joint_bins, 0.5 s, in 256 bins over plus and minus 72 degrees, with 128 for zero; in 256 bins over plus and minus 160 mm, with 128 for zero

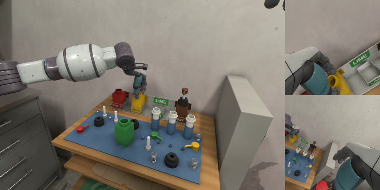R joints 131 70 -52 122 -88 108 -130, 520 -330 509, 0 0 -100, 100 0 0, 119, tips 21 -14 152, 30 130 154, 6 130 155. L joints 101 28 -71 82 45 -77 56, 920 81 113, 1 -1 -100, -100 -8 -1, 38, tips 22 -28 153, 30 -86 154, 6 -87 154. Torso joints 451. Camera 255 -270 472, 80 40 -44, 46 -89 2

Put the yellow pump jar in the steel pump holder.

128 128 128 128 128 128 128 255 128 128 128 128 128 128 128 128 128 128 128 128 128 128 128 128 98 128 128 128 127 127 128 128 126 128 128
